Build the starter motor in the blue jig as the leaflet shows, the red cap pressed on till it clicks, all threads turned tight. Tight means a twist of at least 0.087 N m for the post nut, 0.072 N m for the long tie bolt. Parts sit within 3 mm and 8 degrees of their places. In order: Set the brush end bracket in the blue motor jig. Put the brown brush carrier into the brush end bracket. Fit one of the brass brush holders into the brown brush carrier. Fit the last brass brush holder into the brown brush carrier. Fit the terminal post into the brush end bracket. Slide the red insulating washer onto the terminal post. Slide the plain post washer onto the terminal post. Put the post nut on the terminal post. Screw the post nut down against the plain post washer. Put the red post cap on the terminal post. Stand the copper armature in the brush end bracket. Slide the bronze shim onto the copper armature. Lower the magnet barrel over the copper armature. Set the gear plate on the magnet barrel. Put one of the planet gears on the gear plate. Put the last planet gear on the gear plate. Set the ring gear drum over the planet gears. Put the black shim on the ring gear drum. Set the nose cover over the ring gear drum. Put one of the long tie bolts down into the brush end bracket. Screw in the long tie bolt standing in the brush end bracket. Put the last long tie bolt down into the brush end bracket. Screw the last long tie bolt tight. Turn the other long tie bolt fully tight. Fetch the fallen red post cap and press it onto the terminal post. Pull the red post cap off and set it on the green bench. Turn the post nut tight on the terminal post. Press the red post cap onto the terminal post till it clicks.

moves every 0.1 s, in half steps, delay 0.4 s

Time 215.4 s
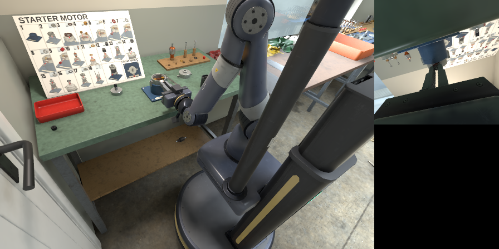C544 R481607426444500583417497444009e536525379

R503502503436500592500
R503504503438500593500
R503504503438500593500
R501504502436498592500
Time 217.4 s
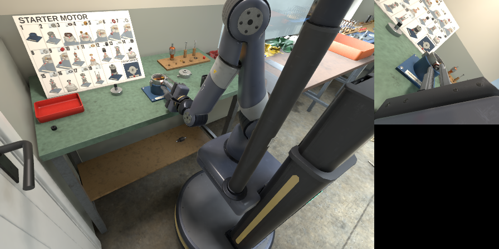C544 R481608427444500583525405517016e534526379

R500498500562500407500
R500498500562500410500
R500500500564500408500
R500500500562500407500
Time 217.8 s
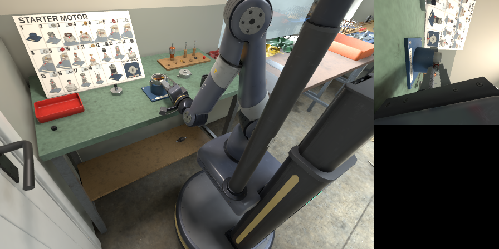C544 R481608427444500583458414472016e535526379

R500500500562502407500
R502498499562500410500
R500500500561500408500
R501500502561502408500
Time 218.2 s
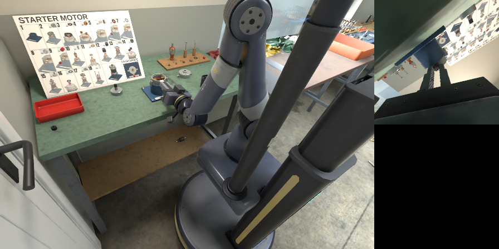C544 R481607426444500583419480445016e535526379

R501500502562500407500
R503500500562500407500
R503500500562500407500
R500500500562500410500
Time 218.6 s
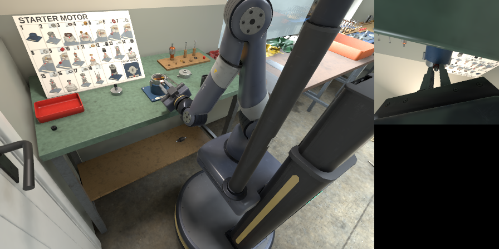C544 R480607426444500583433559455016e535526379

R501500502562500407500
R501500502561500411490
R503500500538500443500
R503500500
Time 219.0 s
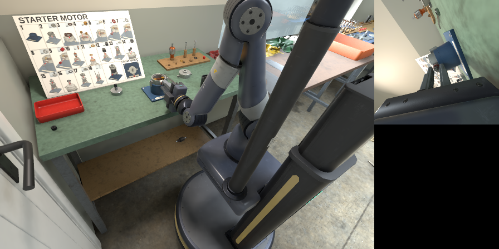C544 R480608426444500583491599494016e535526379

hold
R501500502497500505500
R501500502476500534500
R501500502452500570500
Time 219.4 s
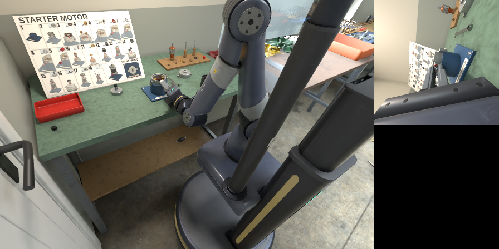C544 R480608426444500583541587528010e534526379

R503500500439500589500
R503500500438500590500
R503500503436500592500
R503502503436500594500
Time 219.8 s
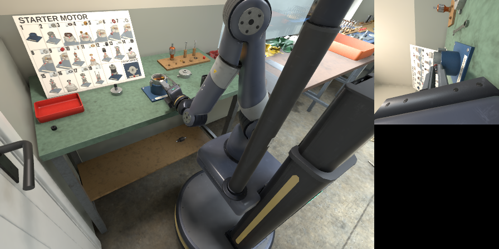C544 R480608426444500583525595517009e534526379

R501502502438500593500
R501502502436500592500
R501502502435498593500
R501502502436498592500
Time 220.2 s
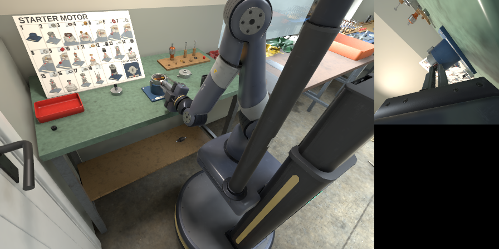C544 R480607426444500583458586472009e535526379

R501502502436500592500
R501502502436500592500
R500502500438500590500
R500502500436498594500
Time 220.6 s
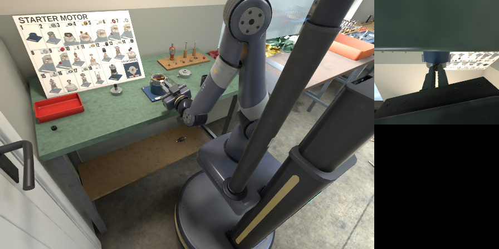C544 R481607426444499583419521445009e534526379

R500502500436498592500
R501502502438498590500
R501502502436500592500
R501502502436500592500
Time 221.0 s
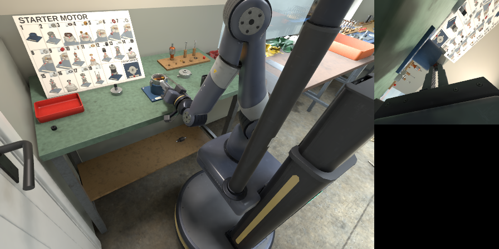C544 R481607426444499583433441455009e534526379

R501502502436500592500
R501502502441498588500
R501500502460498558500
R501500502484500521500
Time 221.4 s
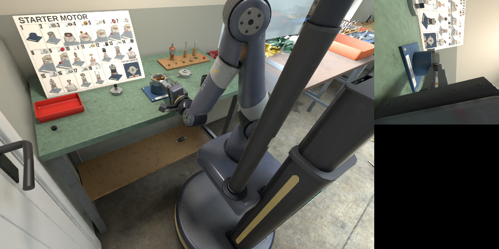C544 R480607426444500583491401494009e534526379

R501500502495500504500
hold
R501500502499500498507
hold
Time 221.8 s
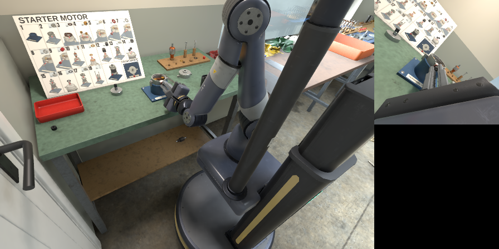C544 R480608426444499583541413527009e534526379

hold
hold
R500500500503500497500
R500500500524500466500
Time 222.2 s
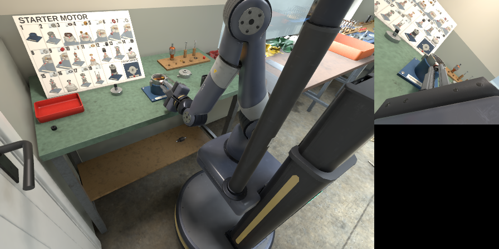C544 R480608427444500583541413528016e534526379

R503500500548500430500
R503498500561500411500
R501498502561502408500
R501500502561502408500
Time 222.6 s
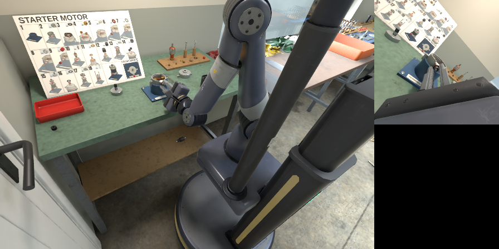C544 R480608427444500583538411526016e534526379

R503500500562500407500
R503500500562500407500
R501498502562500407500
R500498500564500408500
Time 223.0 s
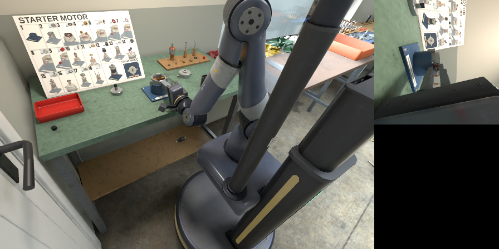C544 R480608427444500583474405483016e534526379

R501500502562500410500
R501500502562500407500
R503500500562502407500
R503500500562502407500
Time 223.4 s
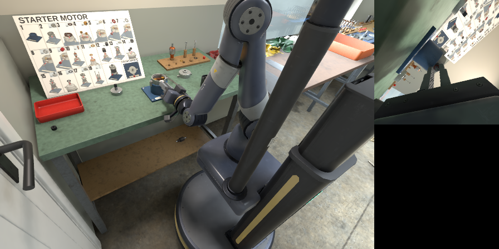C544 R480608427444500583424459449016e535526379

R500500500562500407500
R501498502562500407500
R501498502562500407500
R503498500562500407500
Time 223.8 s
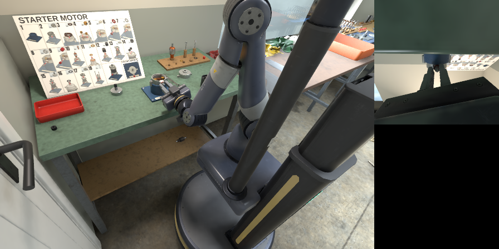C544 R480608426444500583424541449016e534526379

R503500500562500407500
R501500502562500410500
R500500500561500411490
R501498502538500443500
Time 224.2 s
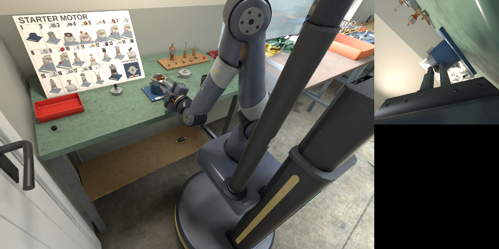C544 R480608427444500583475595483016e534526379

R503500500515500477500
hold
R501500502495500504500
R501500502475500535500
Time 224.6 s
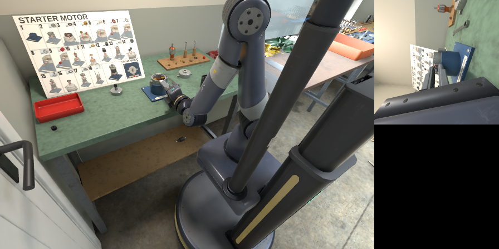C544 R480608426444500583538589526010e534526379

R501500502451500571500
R501500502439500589500
R501500502438500593500
R501500502439500592500
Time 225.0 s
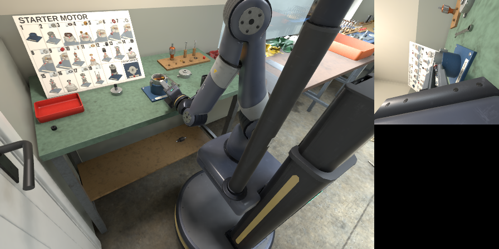C544 R480608426444500583538589526009e534526379

R501502502438500593500
R501502502436500592500
R501502502436498592500
R501502502436498592500
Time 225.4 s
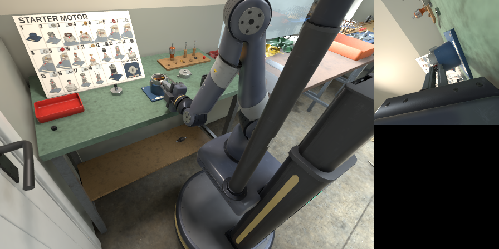C544 R480607426444500583474595483009e534526379

R501502502438500590500
R501502502436500592504
R501502502436498592500
R501502502438498590500
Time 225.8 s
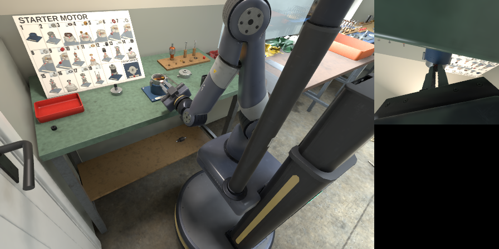C544 R480607427444499583424540449009e534526379

R501500502436500592500
R501500502436500592500
R501500502436500592500
R501502502436500592500
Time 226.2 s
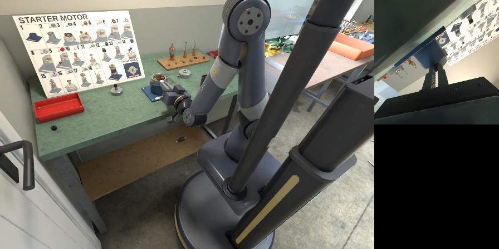C544 R480608427444499583425459448009e534526379

R501502502438500593500
R501502502439498592500
R501502502440498586500
R501502502459500556500
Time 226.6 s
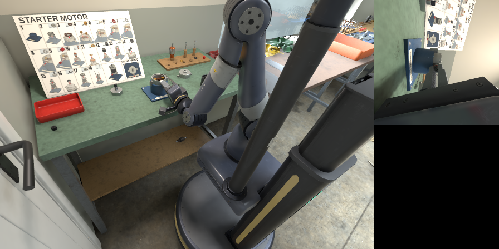C544 R480607427444500583475405483009e534526379

R501502502483500523500
hold
hold
R501502502499500498510
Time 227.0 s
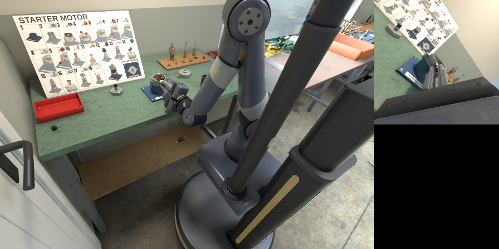C544 R480608427444500583538411525009e534526379

R501502502499500498507
hold
hold
R503498500503500495500
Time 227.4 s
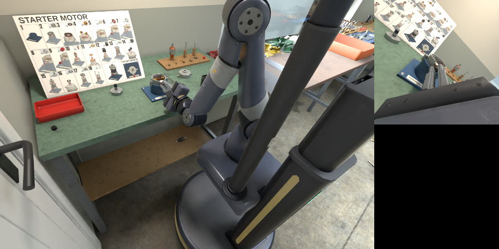C544 R480608427444499583542414528009e534526379

R503498500524500464500
R501498502548500430500
R501500502559500412500
R500500500561502408500
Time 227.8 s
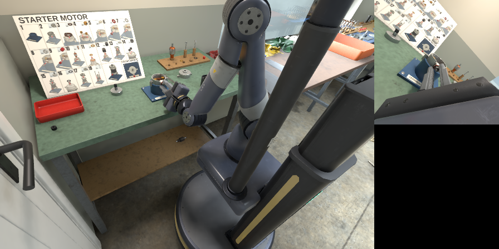C544 R480608427444500583541413528016e534526379

R502500499562502407500
R503500500564500408500
R501500502562500410500
R501498502562500407500
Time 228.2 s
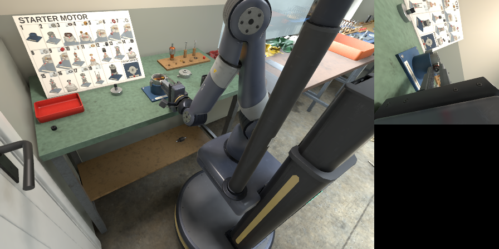C544 R480608427444500583491401494016e534526379

R501498502562500407500
R503498500562500410500
R503500500562502407500
R501500502562502407500
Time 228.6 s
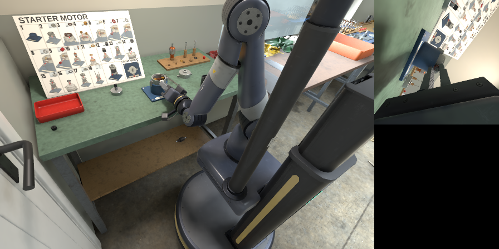C544 R480608427444500583432442454016e534526379

R500498500561500408500
R500498500561500408500
R503500500562500407500
R501500502562500407500
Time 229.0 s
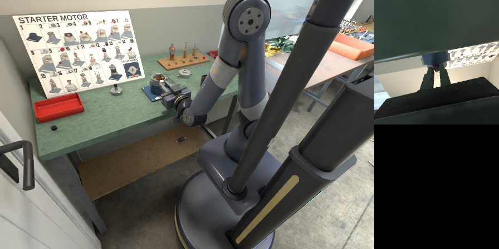C544 R480608427444500583419522446016e534526379

R501500502562500410500
R501500502562500410500
R503500500561500408500
R503498500559500412490
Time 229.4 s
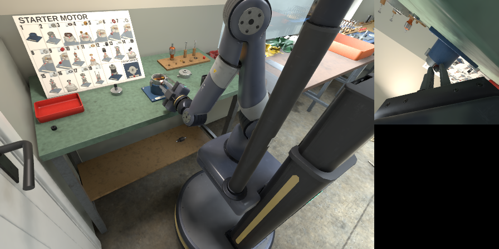C544 R480608427444500583459587472016e534526379

R503498500538500443500
R501500502513500478500
R501500502502500496500
R501500502498500504500
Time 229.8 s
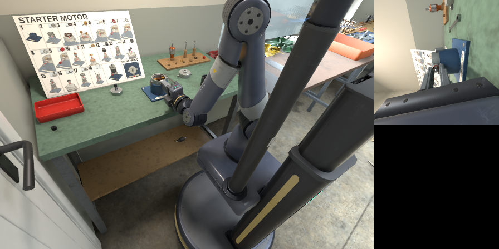C544 R480608427444500583526595517016e534526379

R501500502477500535500
R501500502451500571504
R501500502438500587500
R501500502438500590500
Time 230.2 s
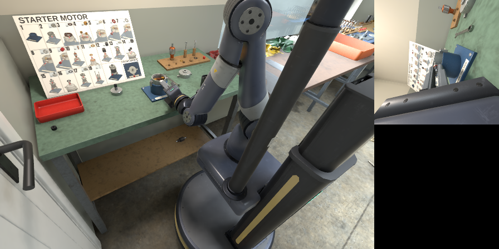C544 R480608427444500583541587528009e535526379

R501500502439500592500
R501502502438500593500
R501502502438500590500
R501502502438500590500
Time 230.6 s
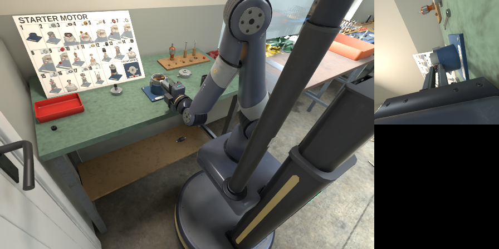C544 R480608427444500583491599494009e535526379

R501502502436498592500
R501502502436498592500
R501500502436500592500
R501500502436500592500
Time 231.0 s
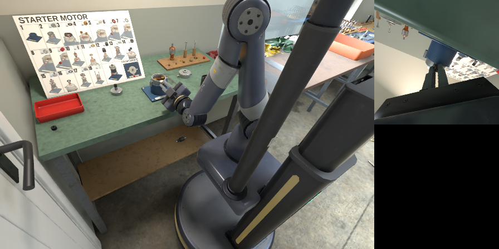C544 R480607427444499583433559455009e534526379

R501500502436500592500
R501502502438500590500
R501502502438500593500
R501502502436498594500
